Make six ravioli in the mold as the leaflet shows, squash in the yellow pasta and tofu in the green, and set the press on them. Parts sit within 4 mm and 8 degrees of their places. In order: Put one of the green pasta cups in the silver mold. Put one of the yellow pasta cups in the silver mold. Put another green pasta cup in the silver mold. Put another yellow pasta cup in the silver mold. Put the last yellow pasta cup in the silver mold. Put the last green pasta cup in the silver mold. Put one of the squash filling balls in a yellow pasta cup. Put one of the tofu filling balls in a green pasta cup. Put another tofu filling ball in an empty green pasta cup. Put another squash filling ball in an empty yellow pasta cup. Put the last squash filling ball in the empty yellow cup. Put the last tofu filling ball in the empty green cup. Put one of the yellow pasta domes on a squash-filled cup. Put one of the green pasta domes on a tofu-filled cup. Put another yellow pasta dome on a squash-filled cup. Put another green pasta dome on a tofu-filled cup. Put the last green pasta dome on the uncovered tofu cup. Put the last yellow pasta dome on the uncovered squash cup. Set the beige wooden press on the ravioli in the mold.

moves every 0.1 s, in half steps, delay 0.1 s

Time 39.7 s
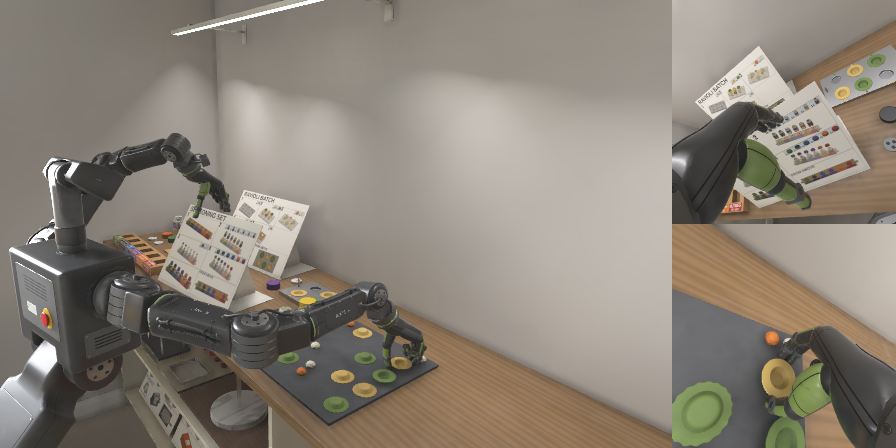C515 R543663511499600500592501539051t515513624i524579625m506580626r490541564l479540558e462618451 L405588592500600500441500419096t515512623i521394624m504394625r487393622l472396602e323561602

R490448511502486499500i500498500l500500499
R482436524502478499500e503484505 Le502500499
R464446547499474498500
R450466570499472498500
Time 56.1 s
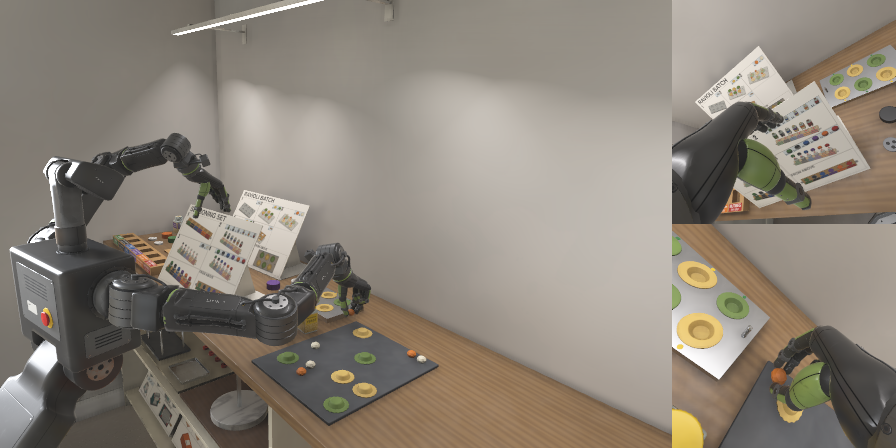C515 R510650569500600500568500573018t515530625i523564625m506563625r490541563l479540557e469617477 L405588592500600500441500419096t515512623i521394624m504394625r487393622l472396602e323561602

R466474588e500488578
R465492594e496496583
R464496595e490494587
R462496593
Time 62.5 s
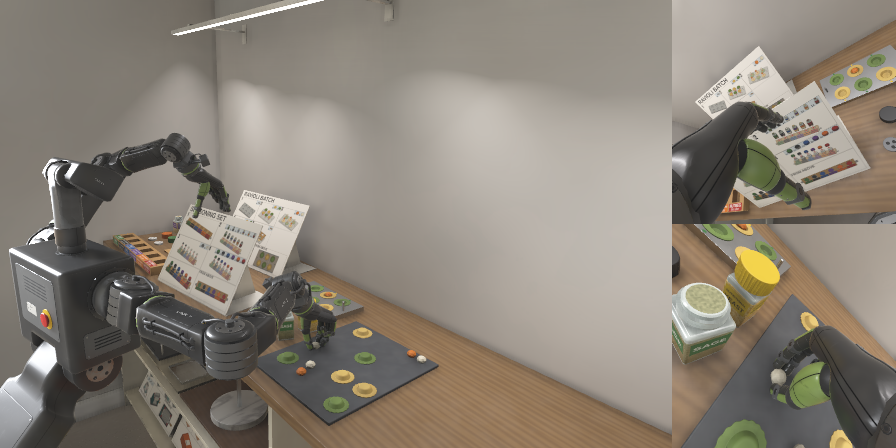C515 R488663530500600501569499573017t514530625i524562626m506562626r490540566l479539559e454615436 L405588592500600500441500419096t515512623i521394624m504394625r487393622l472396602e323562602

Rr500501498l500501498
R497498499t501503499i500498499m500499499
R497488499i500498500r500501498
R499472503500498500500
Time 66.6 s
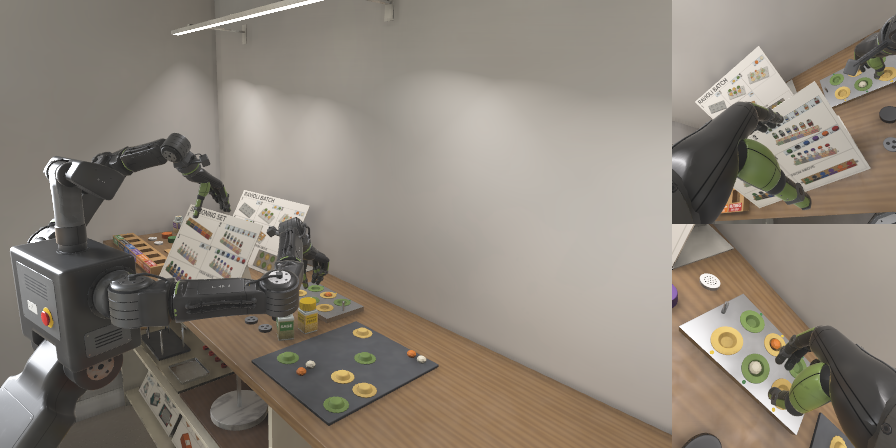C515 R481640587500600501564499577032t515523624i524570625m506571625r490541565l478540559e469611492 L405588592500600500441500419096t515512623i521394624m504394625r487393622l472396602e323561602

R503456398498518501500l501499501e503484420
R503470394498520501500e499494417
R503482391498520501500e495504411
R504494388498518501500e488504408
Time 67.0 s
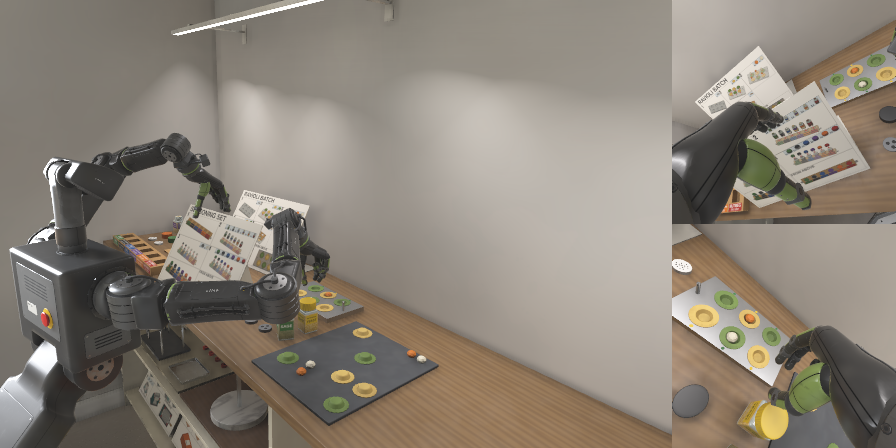C515 R482633567500600501573499568032t515523624i524570625m506571625r491540566l479539560e468610473 L405588592500600500441500419096t515512623i521394624m504394625r487393622l472396602e323561602

R504498388498518501500
R504500388498520501500
R504502388498520501500
R503512391498518501500
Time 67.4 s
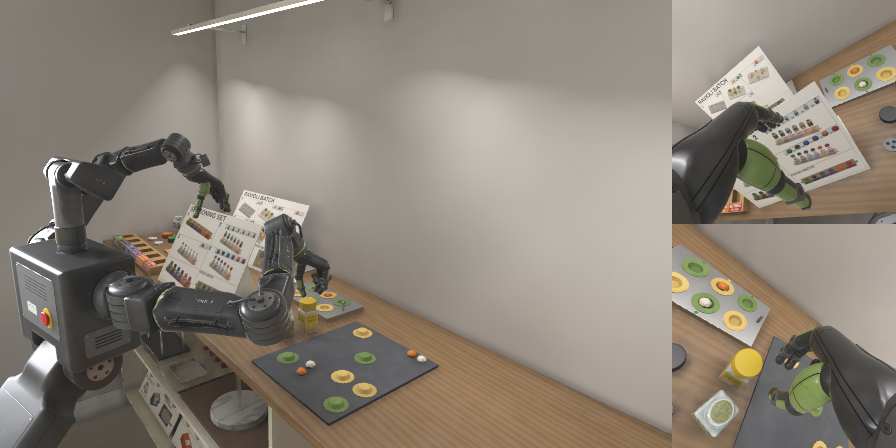C515 R484633543500600501582500557032t515523624i524570625m506571625r491540566l479539560e463611453 L405588592500600500441500419096t515512623i521394624m504394625r487393622l472396602e323561602

R503524394498518501500
R504538400500520500500
R505550404500520500500
R503562412498518501500
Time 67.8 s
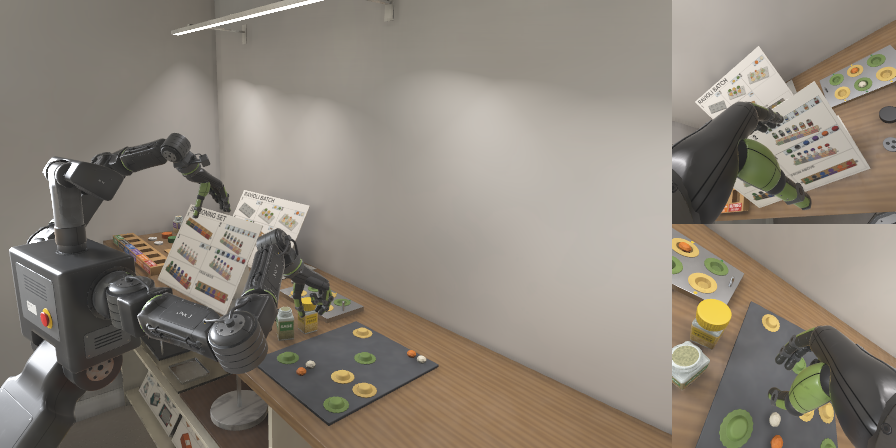C515 R485640520500600501589500545032t515523624i524570625m506571625r491540566l479539560e451614433 L405588592500600500441500419096t515512623i521394624m504394625r487393622l472396602e323562602

R502566425498518501500
R501560450499514498500e461506458
R499548477499510498500
R498526494500506500500
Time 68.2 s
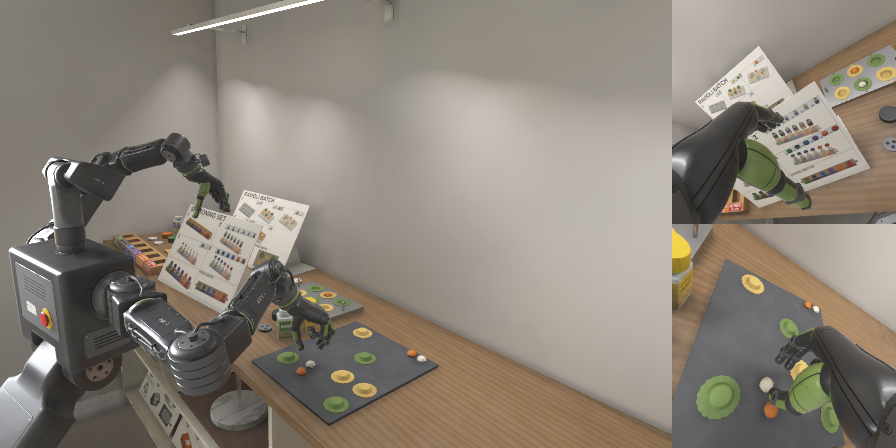C515 R486655506500600501594500533032t515523624i524570625m506571625r491540566l479539560e442615423 L405588592500600500441500419096t515512623i521394624m504394625r487393622l472396602e323562602

hold
hold
R498498501
R498500501
R498514501
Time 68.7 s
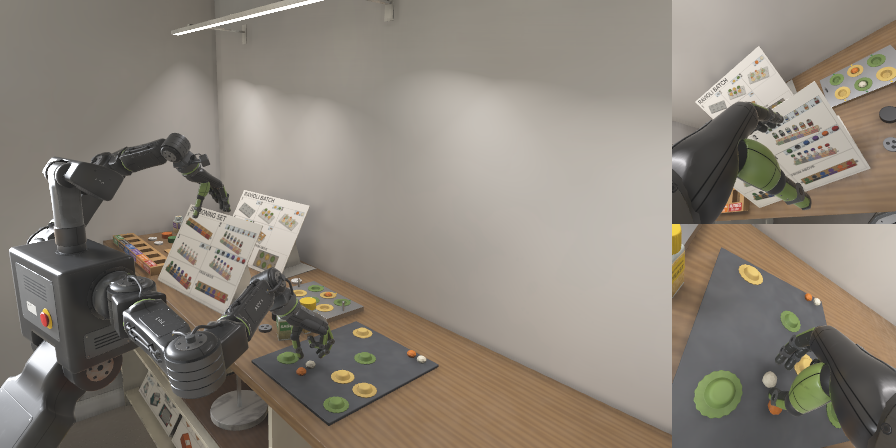C515 R486657506499600501595500532032t515523624i524570625m506571625r491540566l479539560e442615423 L405588592500600500441500419096t515512623i521394624m504394625r487393622l472396602e323562602

R499528503497498499500
R499530503
R498522501t500506500i499494500m500495500
R498512501t500512500i500488500m500489500
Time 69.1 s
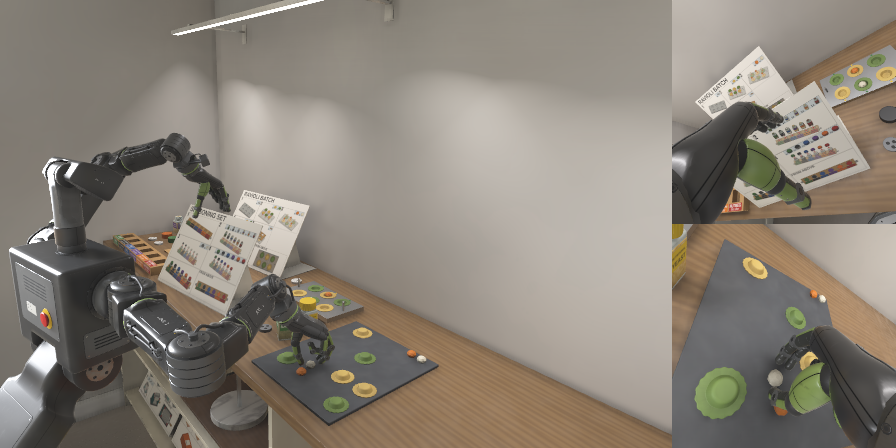C515 R486662506499600500594501533032t515523624i524570625m506571625r491540566l479539560e442614423 L405588592500600500441500419096t515512623i521394624m504394625r487393622l472396602e323562602

R498504501t500512500i500488500m500489500
Rt500502500i500498500m500499500
R500502500t501503498i499500499m500501499r500500499l500500498
Rr500500498
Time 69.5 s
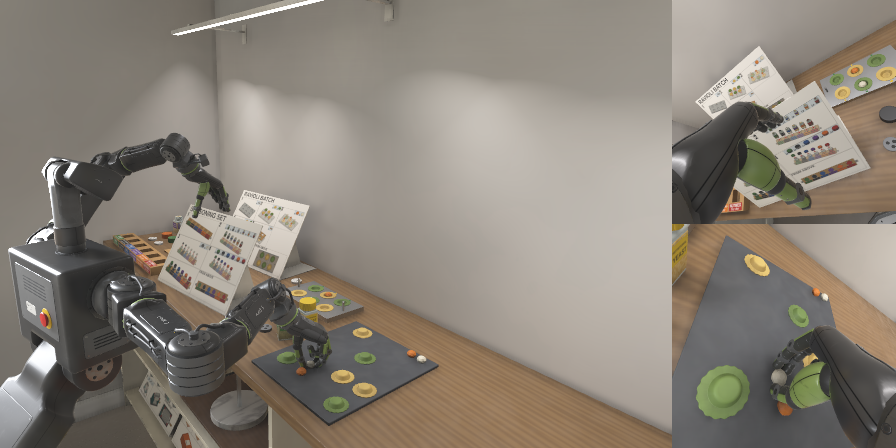C515 R486663506499600500594501533019t514529625i524562626m506564625r491540566l479539560e442614423 L405588592500600500441500419096t515512623i521394624m504394625r487393622l472396602e323562602

R500498500t501506499i499496499m500497500
R498486501i500497500r499501498l500501498
R498468501t500505500m500497500
R500442507i500497499
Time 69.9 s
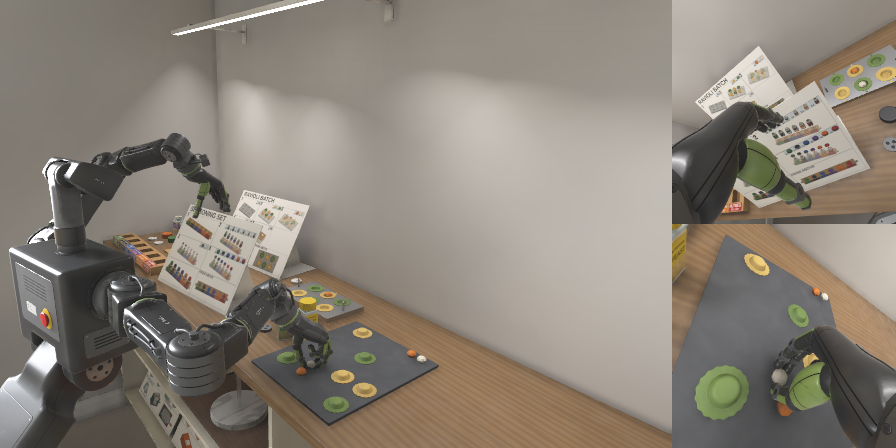C515 R486660506499600500594501533017t515530625i524562626m506563626r490541563l479540557e442614423 L406588592500600500441500419096t515512623i521394624m504394625r487393622l472396602e323562602

R504428521
R516440551500498500500
R529464581
R535484599500498500500
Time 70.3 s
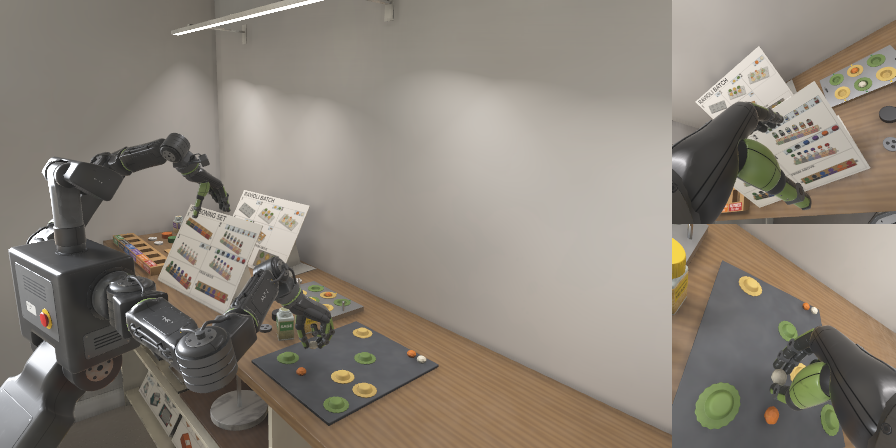C515 R489649514500600500594500534017t515530625i524562625m506563626r490541563l479540557e452614433 L405588592500600500441500419096t515512623i521394624m504394625r487393622l472396602e323562602

R534494604500498500500
R532496605
R529496605502498499500e544496598 Le500500500
R525498605e535490599
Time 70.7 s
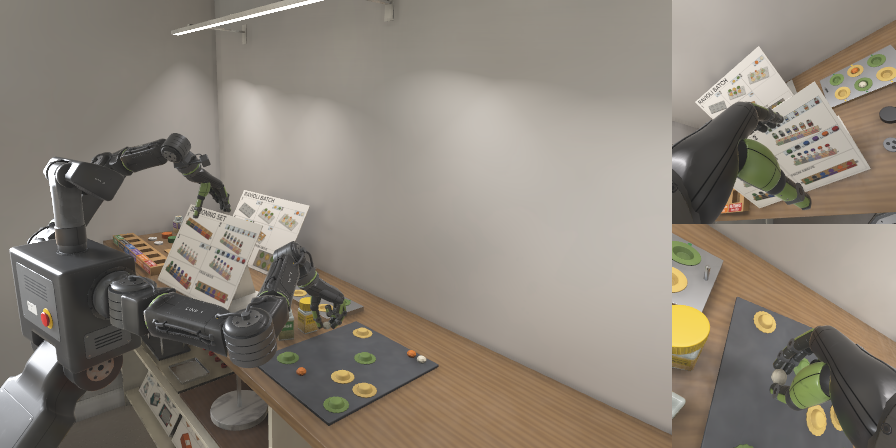C515 R498648539499600500594501535017t515530625i524562625m506563626r490541563l479540557e464614455 L406589592500600500441500419096t515512623i521394624m504394625r487393622l472396602e323562602

R522496605501498497500e529496600
R521498606e521500603
R519498607502498499500e513496601
R516496606502498499500
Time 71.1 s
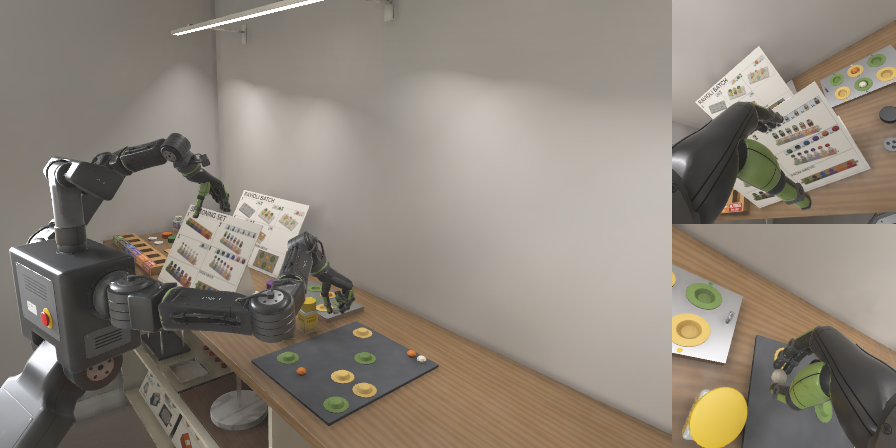C515 R502648563499600499593501537017t515530625i524562625m506563626r490541563l479540557e469613477 L406589592500600500441500419096t515512623i521394624m504394625r487393622l472396602e323562602

R512496607
R510496608501498497500
R507500607
R506512601502498499500
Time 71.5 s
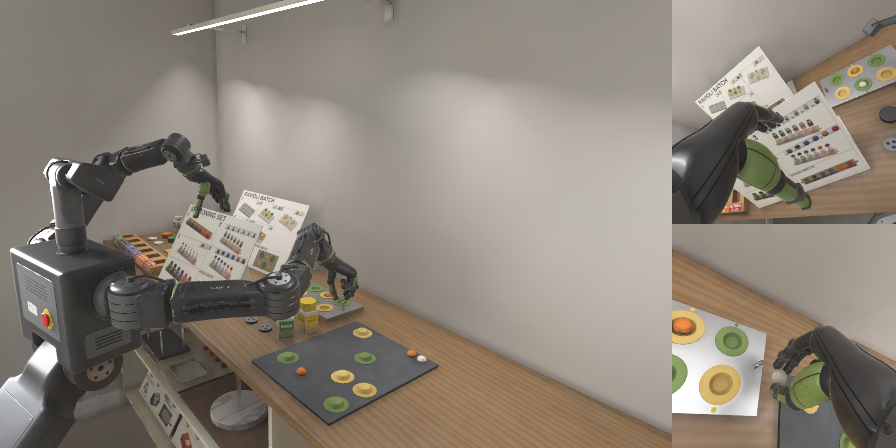C515 R505648583499600499593501538017t515530625i524562625m506563626r490541563l479540557e467612501 L405588592500600500441500419096t515512623i521394624m504394625r487393622l472396602e323562602

R504526590502498499500
R502538558
R501540523
R501524502
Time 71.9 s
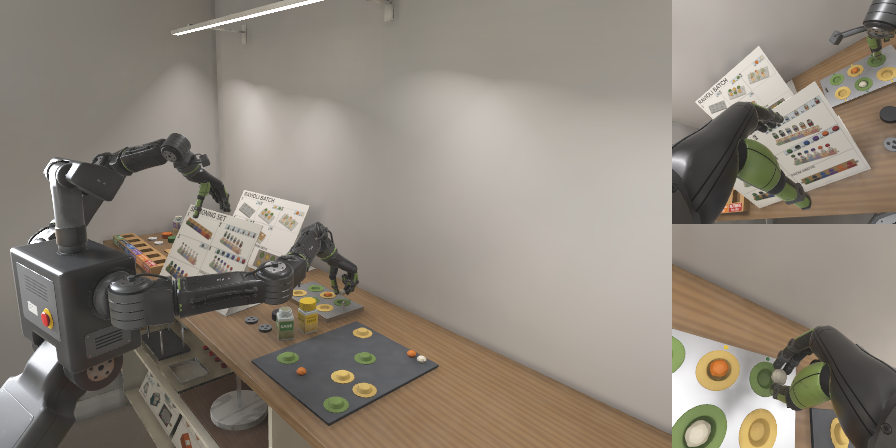C515 R505654600499600499592501539017t515530625i524562625m506563626r490541563l479540557e462615515 L405589592500600500441500419096t515512623i521394624m504394625r487393622l472396602e323562602

R501506497
hold
hold
R496504500499498498500
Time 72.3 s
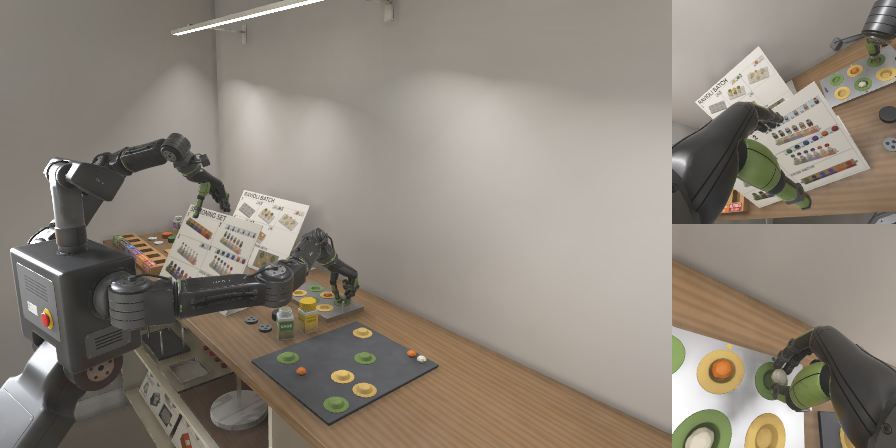C515 R506657600500600500592500539017t515530625i524562625m506563626r490541563l479540557e462616515 L405588592500600500441500419096t515512623i521394624m504394625r487393622l472396602e323562602

R496510498
R496510498e501498497
R496506498t500504499i500498500m500498499
R497502499t500501500i500499500m500499500
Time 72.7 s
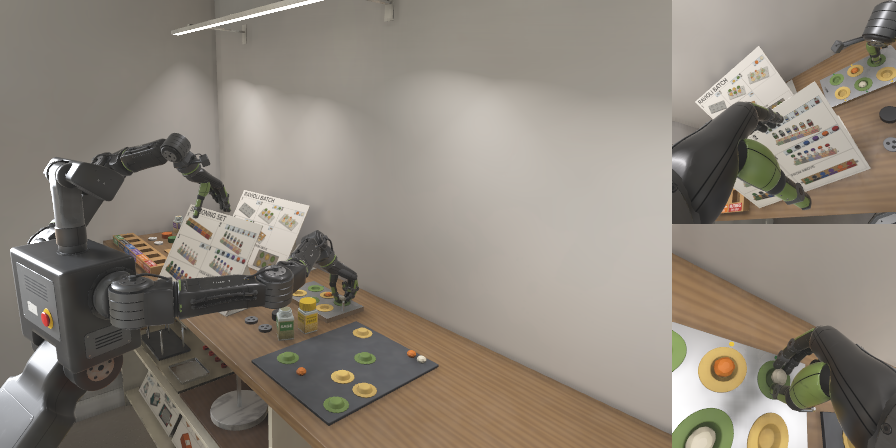C515 R506659599501600499592500539017t515530625i524562625m506563626r490541563l479540557e463616514 L406588592500600500441500419096t515512623i521394624m504394625r487393622l472396602e323561602

Rt500499500i500501500m500501500
Rt500497500i500503500m500504500
R497498499t500495500i500505500m500505500
R496482498
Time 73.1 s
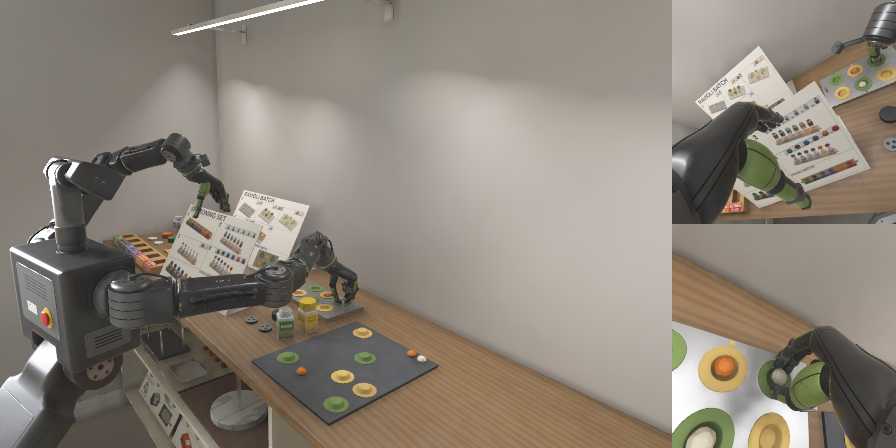C515 R506659599501600499592500539021t515529625i524564626m506565626r490541563l479540557e463616514 L405588592500600500441500419096t515512623i521394624m504394625r487393622l472396602e323561602

R497464488t500494500i500505500m500504500
R501456457502498499500t500496500i500505500m500504500r500500502l500500501
R503460424m500503500l500500502
R504474400t500499500i499502500r500500502l500499502
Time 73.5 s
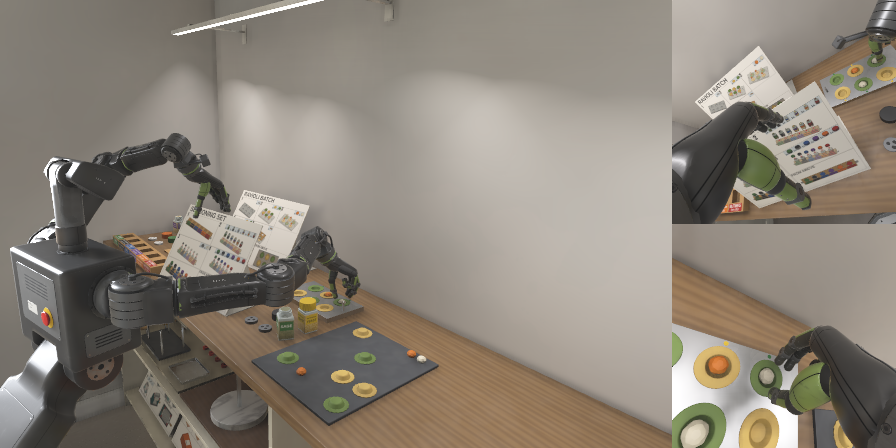C515 R506653594501600500592499540033t514523625i524570626m506571626r490541564l478540557e466614505 L405589592500600500441500419096t515512623i521394624m504394625r487393622l472396602e323561602

R503488394500498500500r500500502l500500501
R499498391t501500500l501500501
R493498393498498501500l501500501
R488498393498498501500e497500392
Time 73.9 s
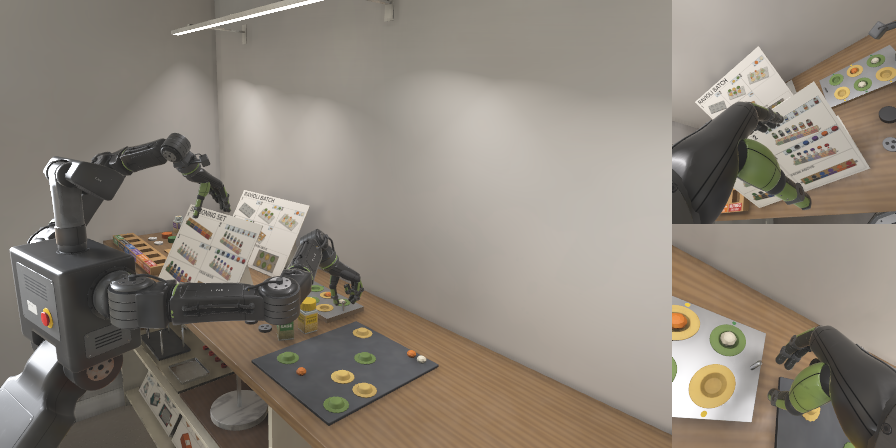C515 R507651568501600500591499541034t515522625i523571626m506571626r490541566l479540559e469615481 L406588592500600500441500419096t515512623i521394624m504394625r487393622l472396602e323561602

R484498394500498500500e488498393
R478498393e479498394
R474498393499498503500e473500396
R469496396499496503500e466498398
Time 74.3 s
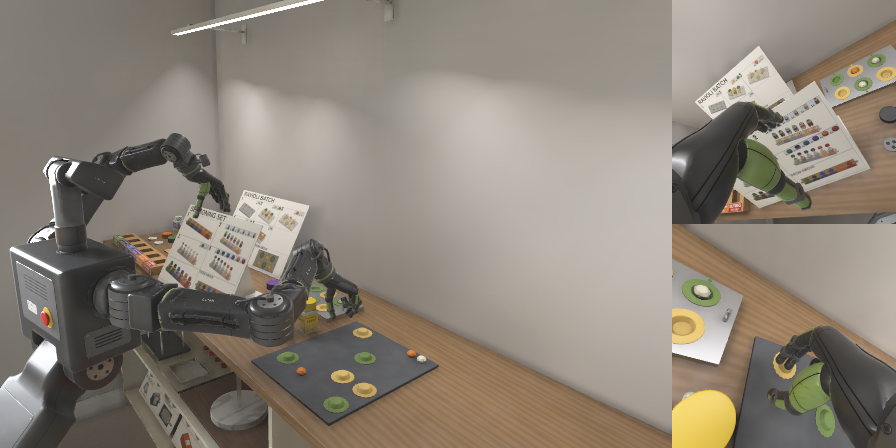C515 R504652548501600500591499542034t515522625i523571626m506571626r490541566l479539560e465615458 L405589592500600500441500419096t515512623i521394624m504394625r487393622l472396602e323562602

R466496398
R459498400498498501500
R455498401
R450496404500498500500
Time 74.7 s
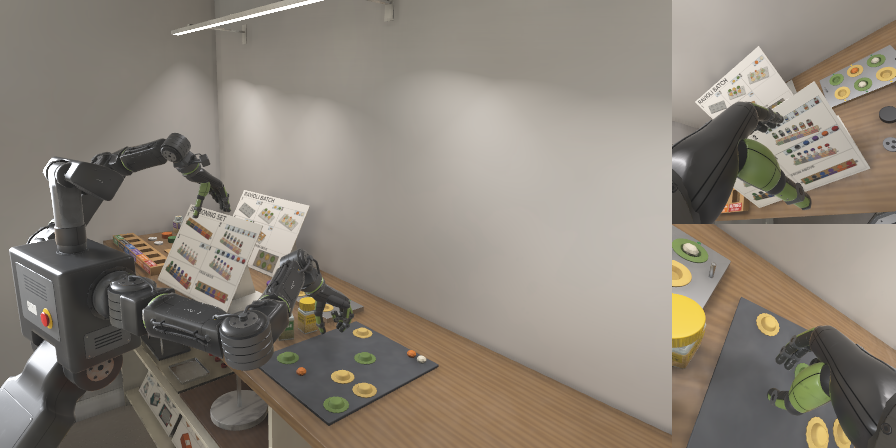C515 R496652526500600500590500544034t515522625i523571626m506571626r490541566l479539560e455614437 L405588592500600500441500419096t515512623i521394624m504394625r487393622l472396602e323562602

R447498406500498500500
R445504407498498501500e418502417
R448508415498498501500e415506427
R461518439
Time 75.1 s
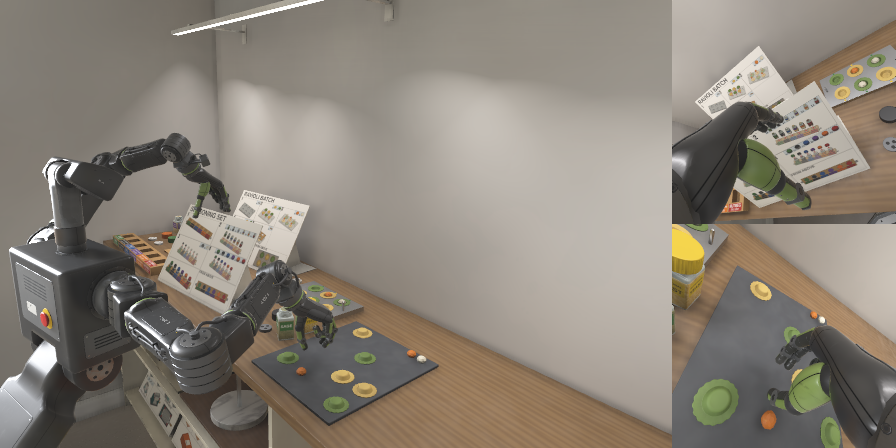C515 R485652505500600501589500545034t515522625i523571626m506571626r490541566l479539560e437615419 L405588592500600500441500419096t515512623i521394624m504394625r487393622l472396602e323562602

R477526467
R490518488498498501500
hold
hold
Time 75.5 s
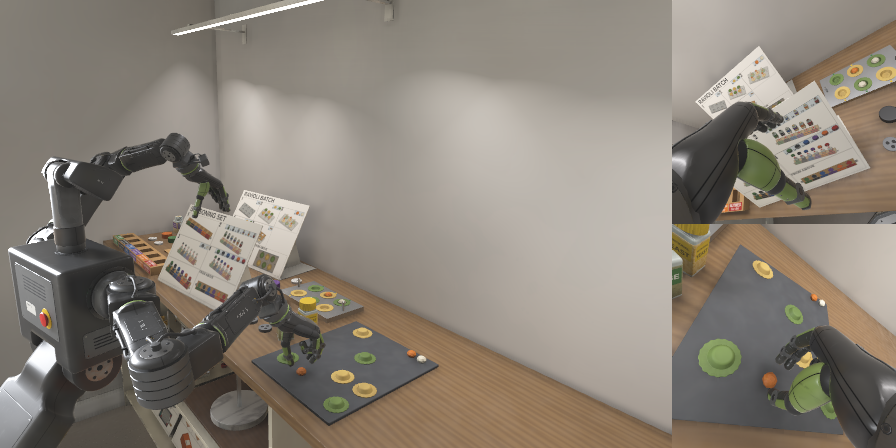C515 R481656498500600500589500546034t515522625i523571626m506571626r490541566l479539560e431614415 L405588592500600500441500419096t515512623i521394624m504394625r487393622l472396602e323562602

hold
R500514500500502500500
R501530502
R501530502
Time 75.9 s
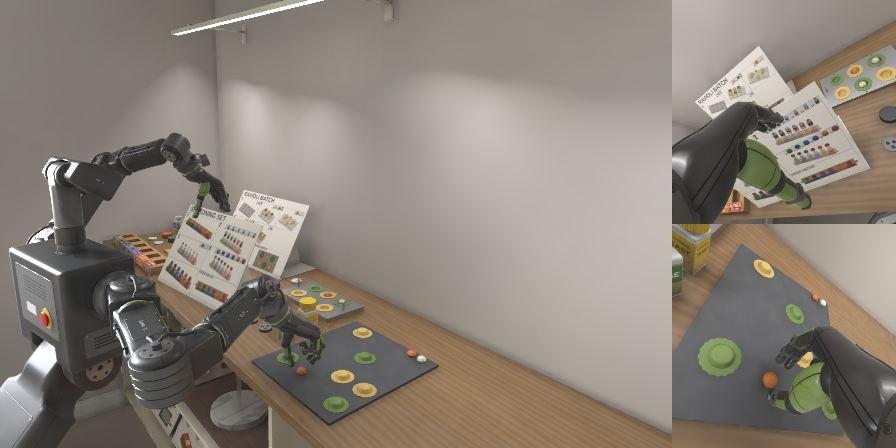C515 R481659498500600500589500545034t515522625i523571626m506571626r490541566l479539560e431614415 L405588592500600500441500419096t515512623i521394624m504394625r487393622l472396602e323561602

R499522503t500508500i500493500m500493500
R498514501t500514500i500487500m500487500
Ri500487499m500487499
R498502501501500502500t500506499i500497499m500498499r500500499l500500499
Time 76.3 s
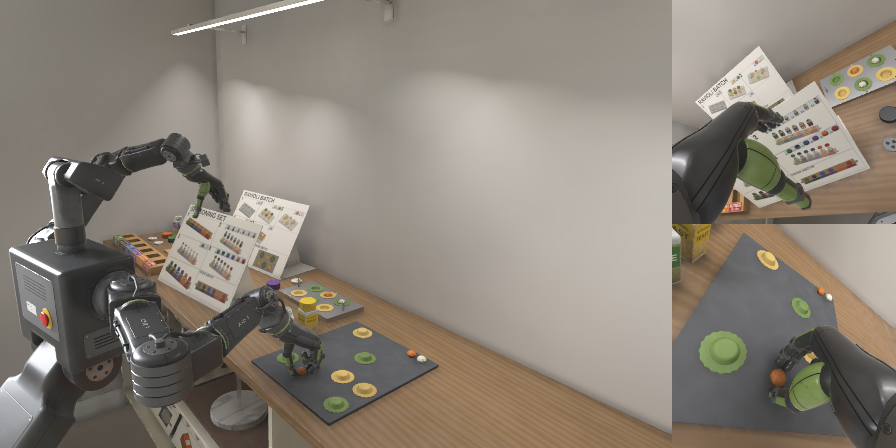C515 R481663498500600500589500545020t515528626i524563626m506563626r490541566l479539560e431614415 L405588592500600500441500419096t515512623i521394624m504394625r487393622l472396602e323561602

R500504500t500506498i500499499m500500499r500500498l500500498
Rr500500497
R500500500t501506498l500500498
R501488502
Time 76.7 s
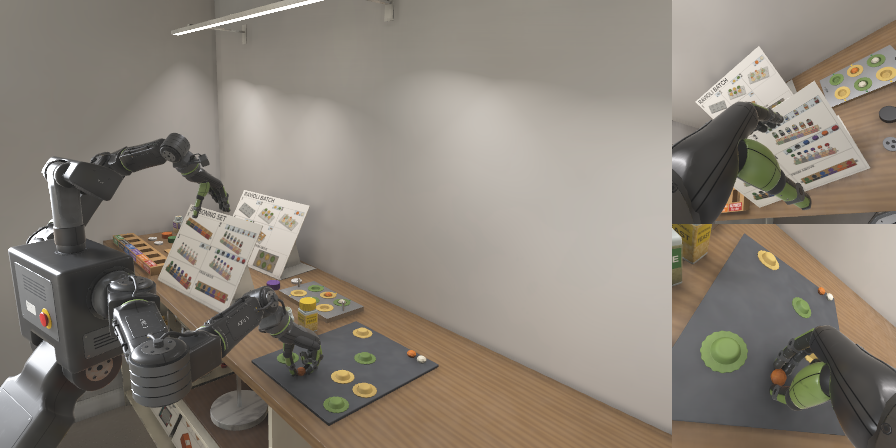C515 R481663498499600501589501545019t515529625i524562626m506562626r490541564l479539558e431614415 L405588592500600500441500419096t515512623i521394624m504394625r487393622l472396602e323561602

R502472503
R508446512
R517432527e538506526
R540446551e566508548
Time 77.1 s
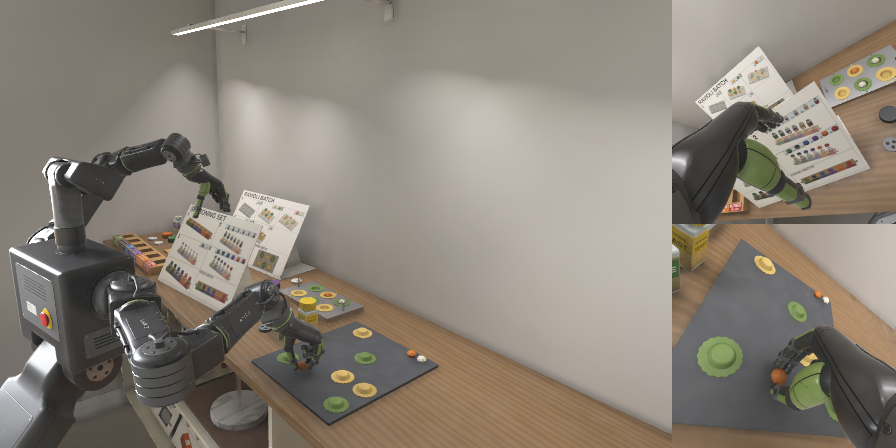C515 R483655500499600501589500545018t515530624i524563626m506563626r490541563l478539557e435614417 L405588592500600500441500419096t515512623i521394624m504394625r487393622l472396602e323562602

R558470572
R564488585
R561496591
R553498594
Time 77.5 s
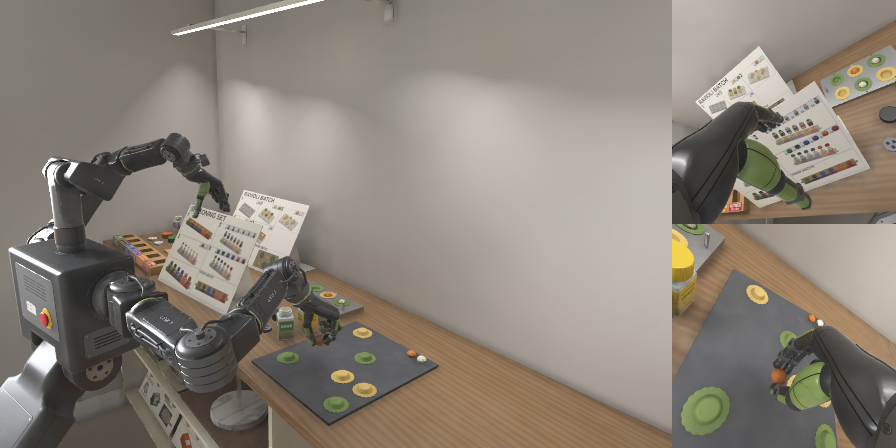C515 R495650516499600500589501546018t515530624i524563626m506563626r490541563l478539557e452614434 L406588592500600500441500419096t515512623i521394624m504394625r487393622l472396602e323561602

R544496598
R534496602
R525498605
R512498607e538500599
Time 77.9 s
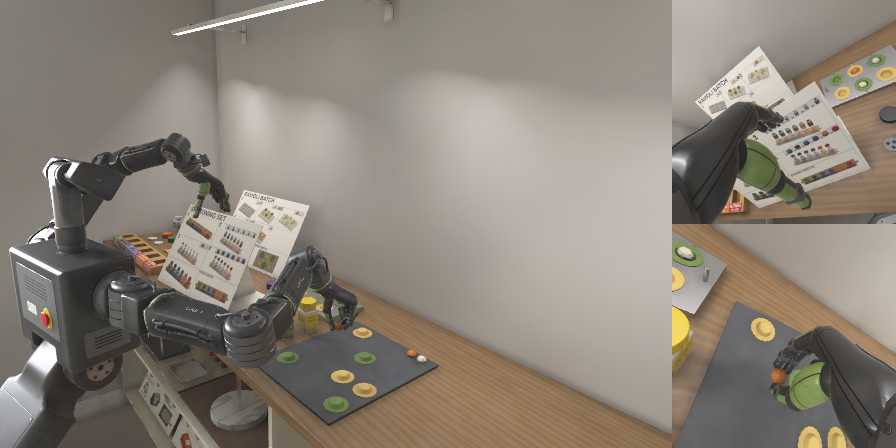C515 R505650540499600500589501546018t515530624i524563626m506563626r490541563l478539557e464615455 L405588592500600500441500419096t515512623i521394624m504394625r487393622l472396602e323561602

R498498608e528496599 Le502496499
R486496607e518494595
R476496606
R466496603
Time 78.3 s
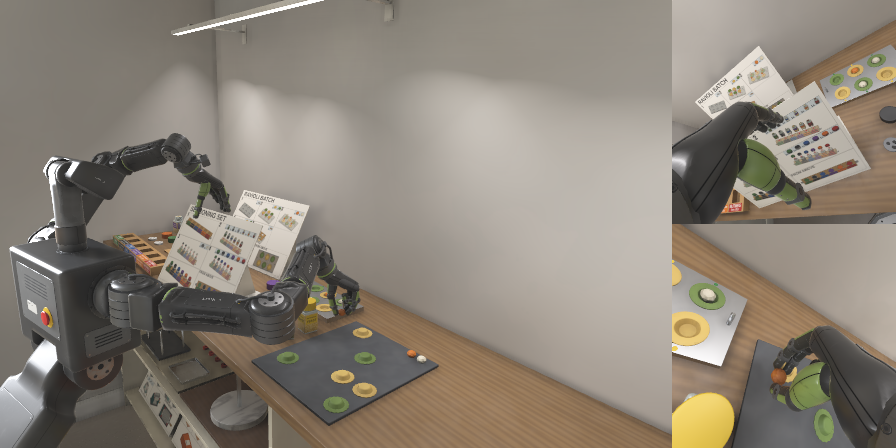C515 R504650561499600500589501546018t515530624i524563626m506563626r490541563l478539557e469614476 L406589592500600500441500419096t515512623i521394624m504394625r487393622l472396602e323561602

R458500601
R455508596
R455518586
R467530557
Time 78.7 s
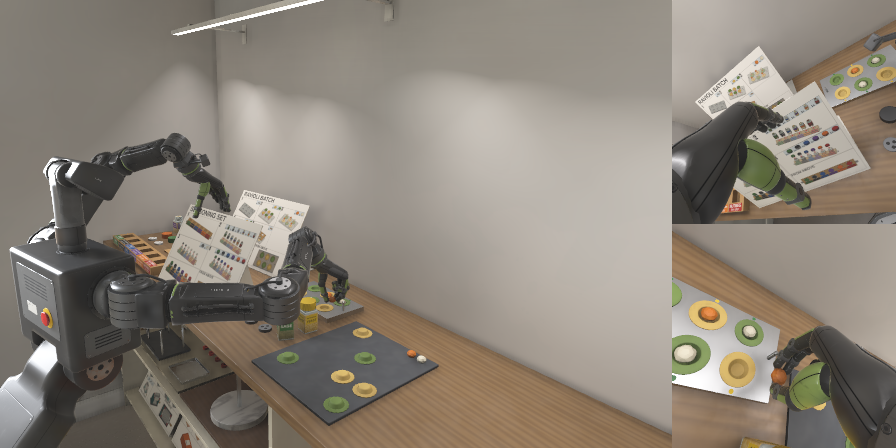C515 R494652584500600499589500546018t515530624i524563626m506563626r490541563l478539557e468615496 L405588592500600500441500419096t515512623i521394624m504394625r487393622l472396602e323561602

R482534528
R494522506e499504503
R497506499
hold
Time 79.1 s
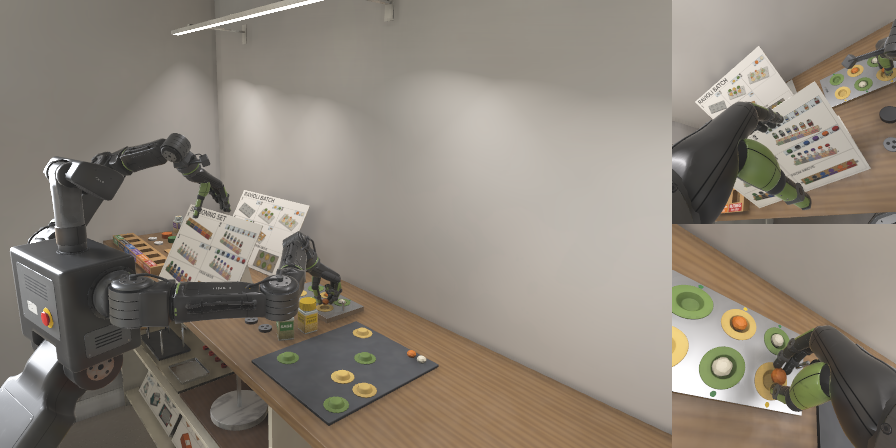C515 R492657588500600500589500545018t515530624i524563626m506563626r490541563l478539557e468616498 L406589592500600500441500419096t515512623i521394624m504394625r487393622l472396602e323561602

hold
R494504499500502500500
R492512498i499497499m500498499r500500499
R494512499
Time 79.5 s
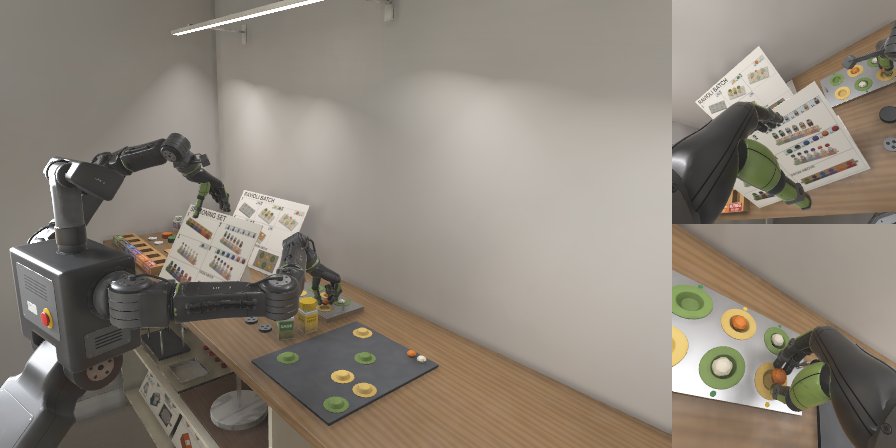C515 R491658588500600500589500545018t515530624i524563626m506563626r490540563l478539557e468617498 L405588592500600500441500419096t515512623i521394624m504394625r487393622l472396602e323561602

R497506499t501503499i499498499
R497500499t500501500i500499500m500499500r500500501
Rt500499500i500501500m500502500
R497498499t500497500i500504500m500504500
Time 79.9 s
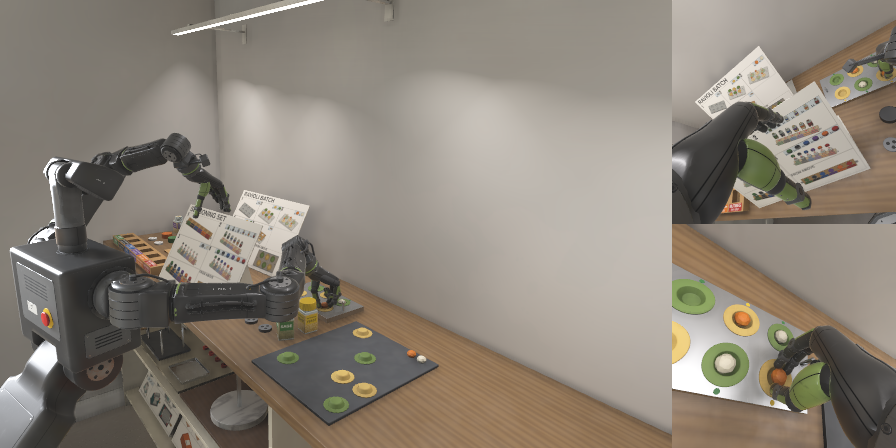C515 R491660588500600500589500545019t515529625i524563626m506563626r490540563l478539557e468617498 L405588592500600500441500419096t515512623i521394624m504394625r487393622l472396602e323561602

R497496499t500496500i500505500m500505500
R497482499
R501464494t500494500i500506500m500506500
R518450476t500497500i500504500m500504500r500500501l500500502
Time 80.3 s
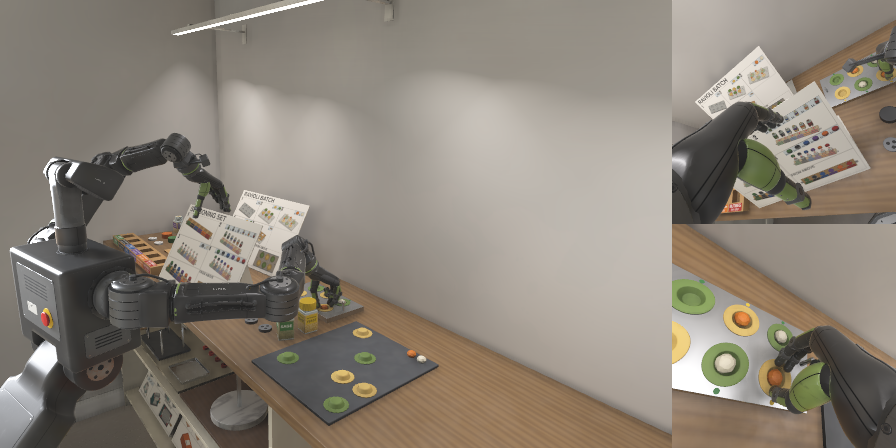C515 R492657588500600500589500545027t515525625i524568626m506568626r490540563l478539557e468616498 L406589592500600500441500419096t515512623i521394624m504394625r487393622l472396602e323561602

R539448453500502500500r500500502
R556464435r500500502
R564486426500502500500l501500501
R567498423500502500500r500500501e504498443
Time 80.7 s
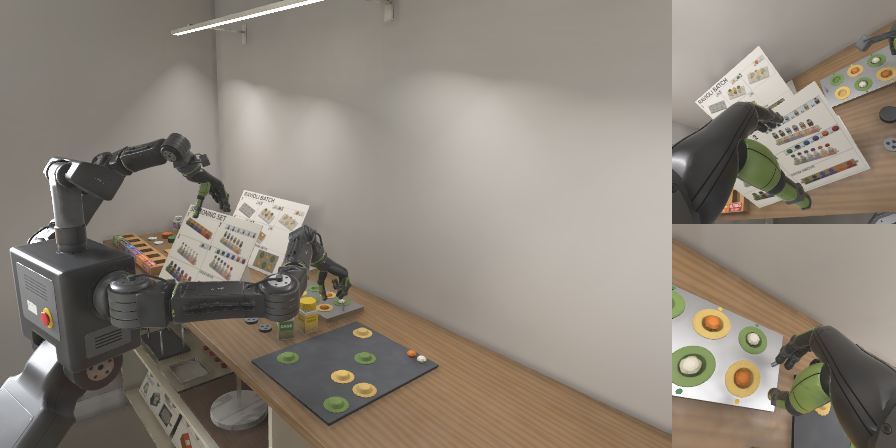C515 R501649577500600500590500544033t515523625i524571626m506571626r490540565l478539559e469615488 L405588592500600500441500419096t515512623i521394624m504394625r487393622l472396602e323561602

R567498423500502500500e501496442
R567496423500502500500
R566498422500502500500
R567496423
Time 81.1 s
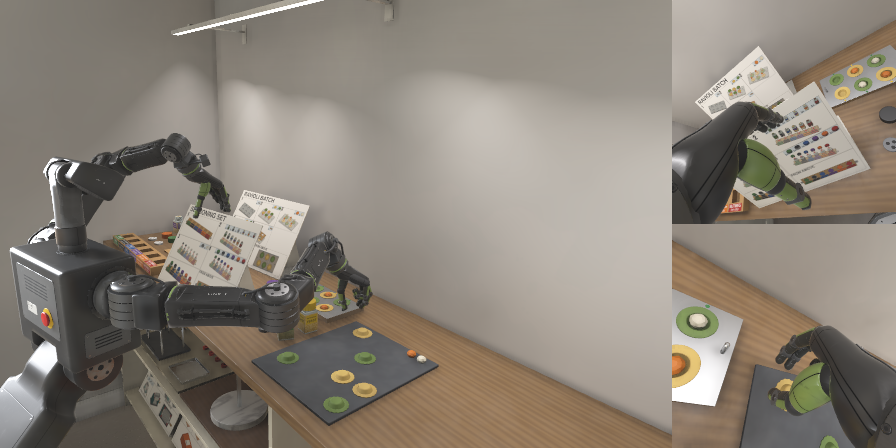C515 R517650561499600500590500543033t515523625i524571626m506571626r490540566l479539559e469614476 L405589592500600500441500419096t515512623i521394624m504394625r487393622l472396602e323561602

R567496423500502500500
R567498423499504498500
R567498423
R567498423
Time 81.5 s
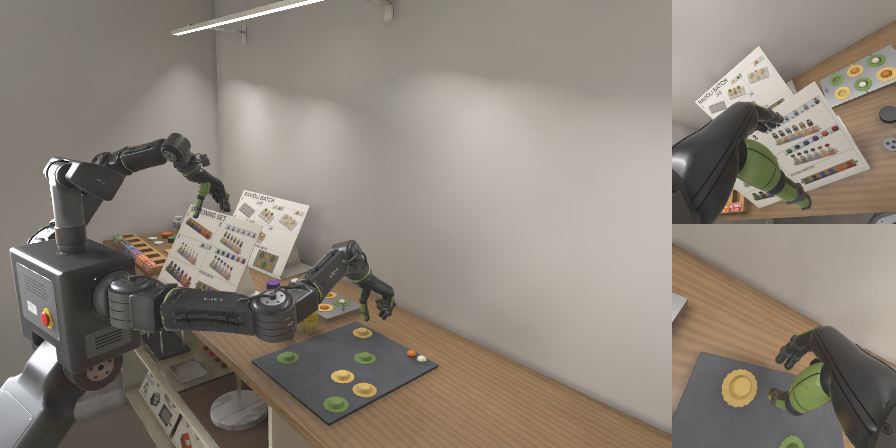C515 R534650542500600500591500541033t515523625i524571626m506571626r490540566l479539559e468615469 L406588592500600500441500419096t515512623i521394624m504394625r487393622l472396602e323561602

R564498423500502500500e497496488
R564506426e498496494
R559518433502502499500
R539530453
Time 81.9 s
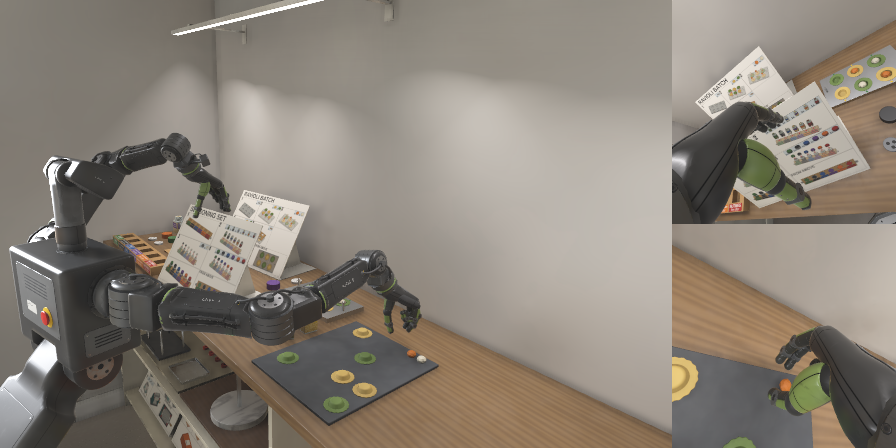C515 R547651528499600500592501540033t515523625i524571626m506571626r490540566l479539559e468615468 L405588592500600500441500419096t515512623i521394624m504394625r487393622l472396602e323561602

R516530478499502498500
R503518493499502498500
hold
hold
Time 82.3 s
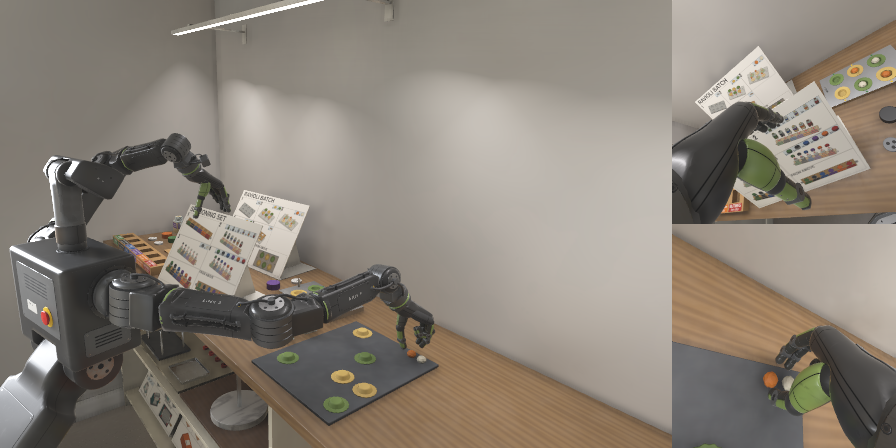C515 R551657524499600500592500539033t515523625i524571626m506571626r490540566l479539559e468616468 L406589592500600500441500419096t515512623i521394624m504394625r487393622l472396602e323561603

R497496499
R497500499
R497512499
R499524498
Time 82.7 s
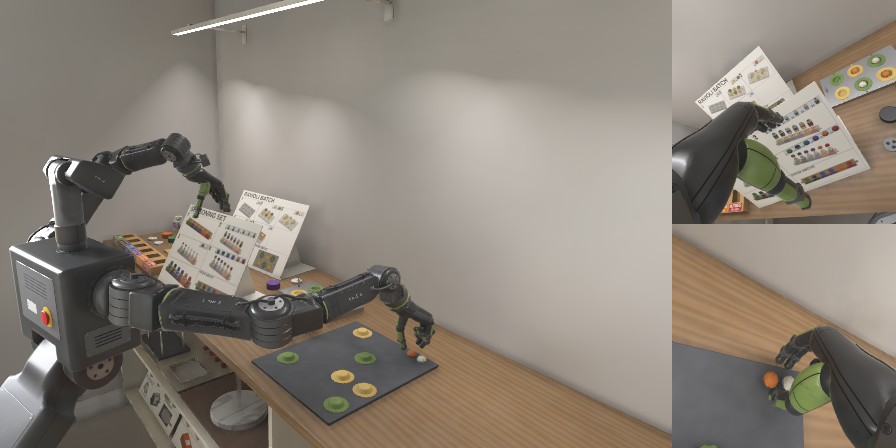C515 R551658524500600500592500539033t515523625i524571626m506571626r490540566l479539559e468617468 L405588592500600500441500419096t515512623i521394624m504394625r487393622l472396602e323561602

R499524498
R497520499t500507500i500493500m500493500
R496510500t500513500i500487500m500487500
R497504499t500512500i500487500m500487500
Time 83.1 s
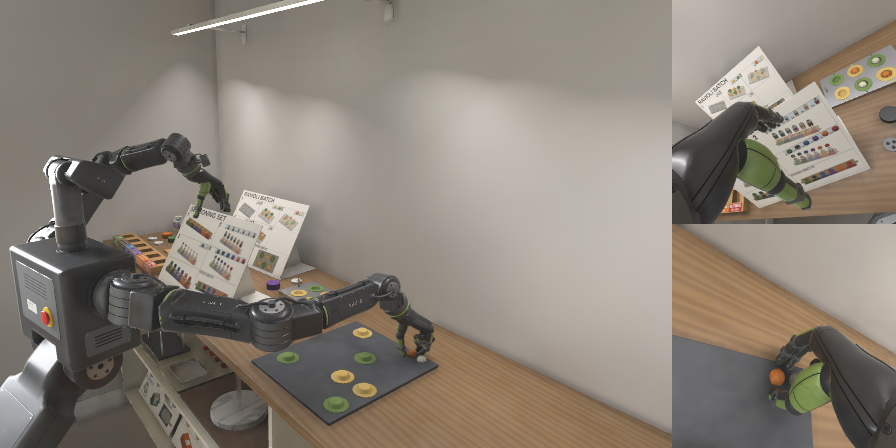C515 R552663523500600500592500539027t515526625i524568626m506568626r490540566l479539559e468618467 L406588592500600500441500419096t515512623i521394624m504394625r487393622l472396602e323561602

Rt501504499i499497499m500498499
Rr500500498l500500499
R497502499t501503498l500500498
R497498499r500500497
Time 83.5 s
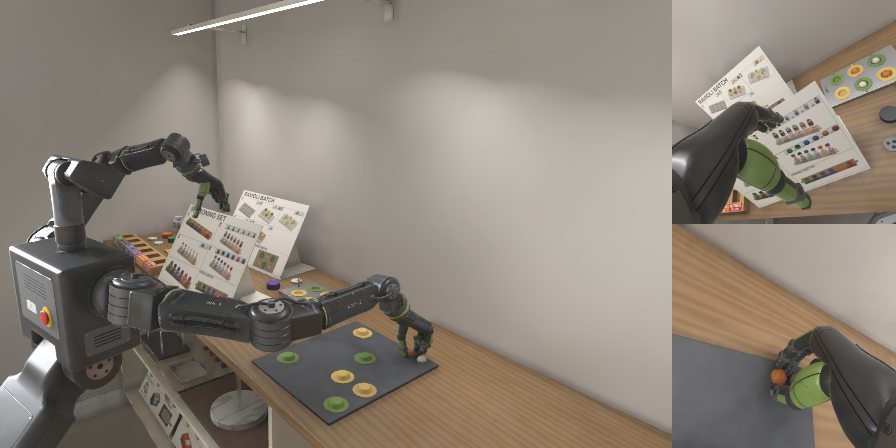C515 R552663523500600501592500539019t515529625i524563625m506563625r490540565l479539559e468618468 L405588592500600500441500419096t515512623i521394624m504394625r487393622l472396602e323561602

R497486499500498500500t500504499m500499500
R495468503500494500500
R486444511500484500500
R473430525499476498500
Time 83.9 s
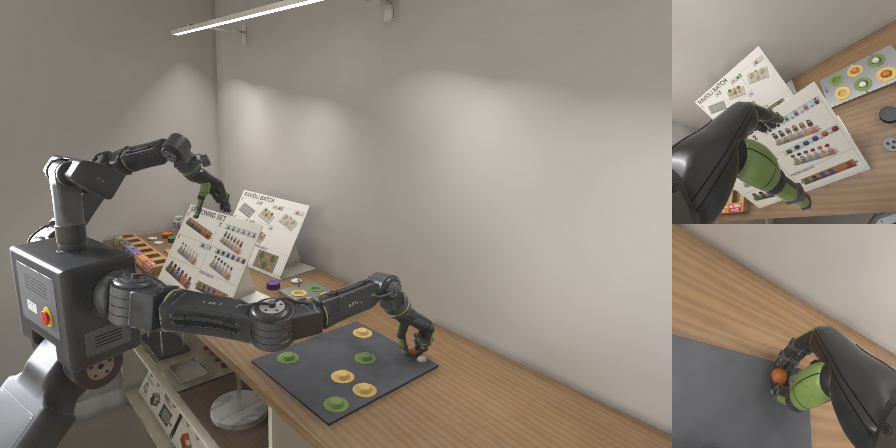C515 R551659524499600500591501542018t515530624i523563625m506563625r490540563l479539557e468617468 L406589592500600500441500419096t515512623i521394624m504394625r487393622l472396602e323561602

R452444548501472497500
R436468570502470499500e499492498 Le502500496
R428488580500472500500e502498506
R424494582500472500500e504502509
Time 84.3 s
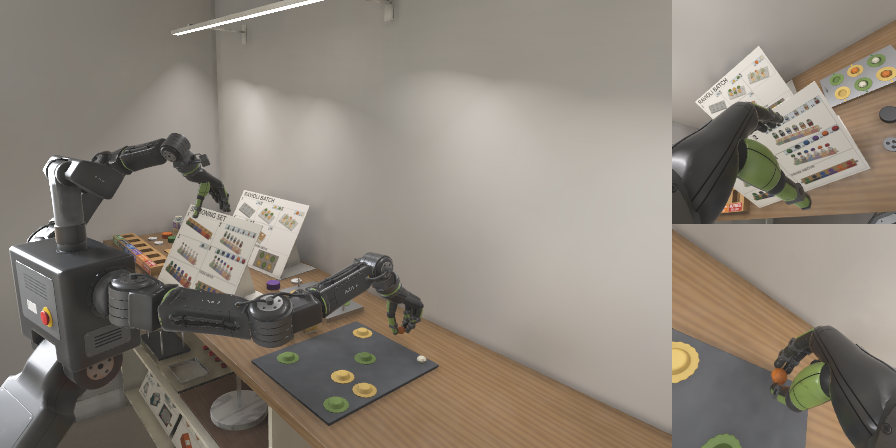C515 R541650535500600500580500560018t515530624i523563625m506563625r490540563l479539557e468615467 L405588592500600500441500419096t515512623i521394624m504394625r487393622l472396602e322561602

R423496583500472500500e504502514
R424496582500472500500e504500521
R424496582500472500500
R424496582501470502500
